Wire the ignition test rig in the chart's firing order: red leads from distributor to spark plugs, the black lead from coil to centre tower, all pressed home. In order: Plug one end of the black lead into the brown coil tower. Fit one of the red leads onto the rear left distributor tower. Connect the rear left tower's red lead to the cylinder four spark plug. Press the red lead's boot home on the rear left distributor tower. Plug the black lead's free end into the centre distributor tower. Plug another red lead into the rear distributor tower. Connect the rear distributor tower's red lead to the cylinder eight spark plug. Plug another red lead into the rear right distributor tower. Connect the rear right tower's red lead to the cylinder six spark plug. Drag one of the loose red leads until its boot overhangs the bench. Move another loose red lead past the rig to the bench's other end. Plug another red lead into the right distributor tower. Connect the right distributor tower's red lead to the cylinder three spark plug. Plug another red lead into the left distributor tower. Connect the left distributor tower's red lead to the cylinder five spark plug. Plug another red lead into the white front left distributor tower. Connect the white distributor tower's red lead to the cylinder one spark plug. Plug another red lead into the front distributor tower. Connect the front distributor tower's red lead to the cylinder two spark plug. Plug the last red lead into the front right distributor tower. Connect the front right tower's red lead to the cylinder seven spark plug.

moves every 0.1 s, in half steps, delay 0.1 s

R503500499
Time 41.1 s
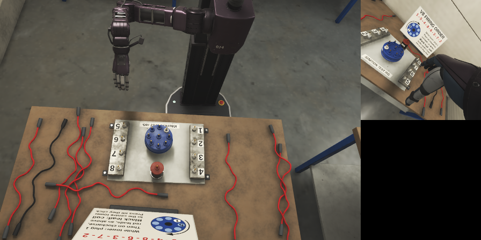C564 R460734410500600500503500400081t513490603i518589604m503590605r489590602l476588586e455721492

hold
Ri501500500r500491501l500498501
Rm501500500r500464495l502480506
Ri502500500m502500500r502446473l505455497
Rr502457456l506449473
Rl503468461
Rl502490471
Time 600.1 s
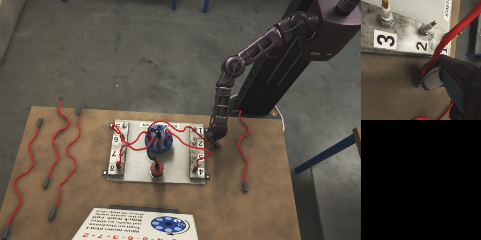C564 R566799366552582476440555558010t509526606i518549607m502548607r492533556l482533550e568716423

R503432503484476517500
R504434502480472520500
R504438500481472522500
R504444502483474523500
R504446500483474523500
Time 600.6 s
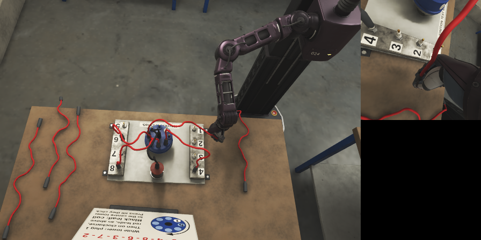C564 R566783366544586474421550536010t509526606i518549607m502548607r492533556l482533550e561707433

R502448496485472524500
R498452490485472524500
R492464479487474525500
R486474467486474527500
R481484459488474527500
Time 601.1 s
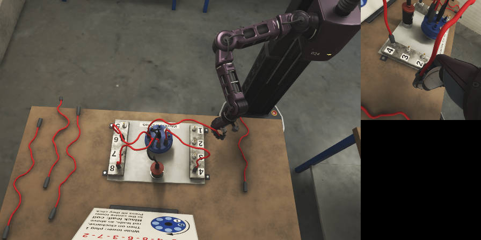C564 R565773364533590471408537513010t509526606i518549607m502548607r492533556l482533550e559704437

R478492457489476528500
R475496458490476531500
R471498458490476533500
R464500464490476533500
R452502470490478531500
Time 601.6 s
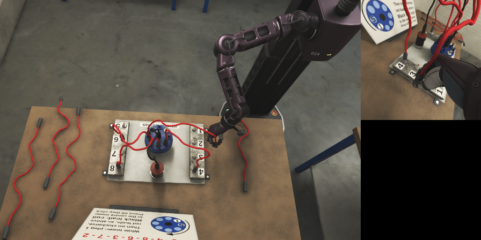C564 R557771352514594468401511487010t509526606i518549607m502548607r492533556l482533550e561706433

R438504483493484525500
R428508494495488520500e499500502
R434522501497494512500
R451534502
R475532502
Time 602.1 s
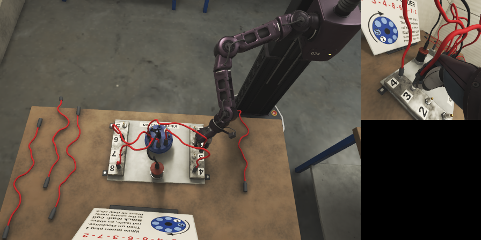C564 R542775349503593465403493475010t509526606i518549607m502548607r492533556l482533550e562708432

R493518501
R502506501
R501504503
hold
hold
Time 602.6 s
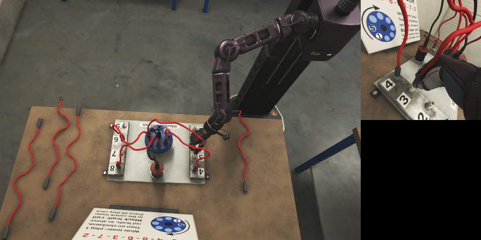C564 R539779349502593464403493475010t509526606i518549607m502548607r492533556l482533550e562709431

hold
R501510498501500503500
R498522499503500503500
R500528500503500503500
R500524500
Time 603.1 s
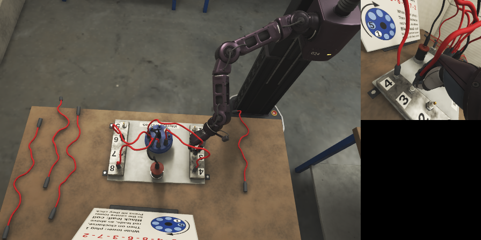C564 R539782349501594465403492475010t509526606i518549607m502548607r492533556l482533550e563710430

R504518502501500503500
R504510502
R504506502
hold
R502502501
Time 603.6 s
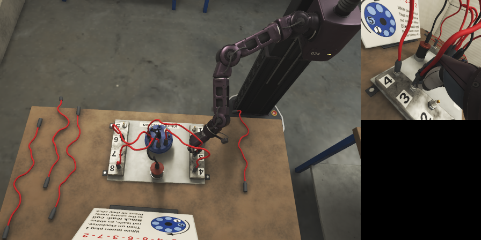C564 R539785348500594466404491475010t509526606i518549607m502548607r492533556l482533550e564713428

R499502502
hold
hold
hold
hold
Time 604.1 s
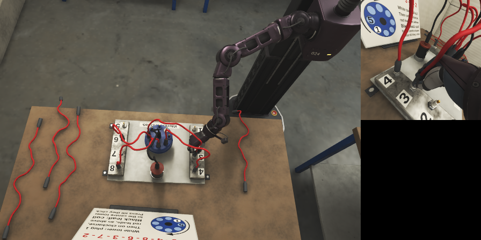C564 R539786349500594466404491475010t509526606i518549607m502548607r492533556l482533550e565713428

hold
R502502501501500503500
R503504499
R503512499501500503500
R503520499
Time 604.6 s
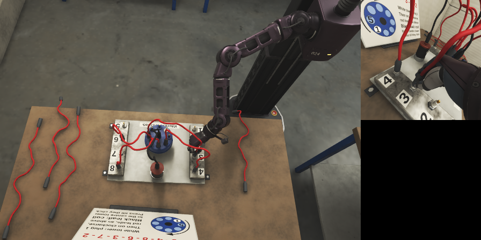C564 R539786348499594466404490475010t509526606i518549607m502548607r492533556l482533550e565713428

R503526499
R503528497
R503526497
hold
hold
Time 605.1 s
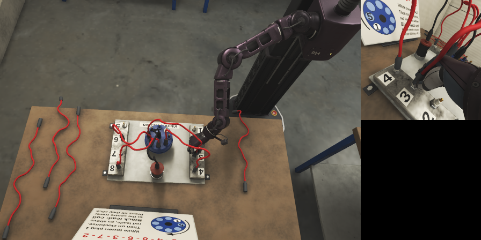C564 R539789349498594466404489476010t510526606i518549607m502547606r492533556l482533550e566715427

hold
hold
R503506499
R502502501
R502498501
R502496501
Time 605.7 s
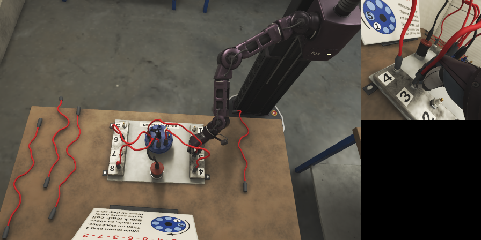C564 R539789349499594467404490475010t510526606i518549607m502547606r492533556l482533550e566715427

R503496499
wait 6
R503500499t500504499i500496499m501495498
R503496503t501500500i500499500m500499500
R507476527t500498500i499502500m500502500
R517454554t500497500i499504500m499504500
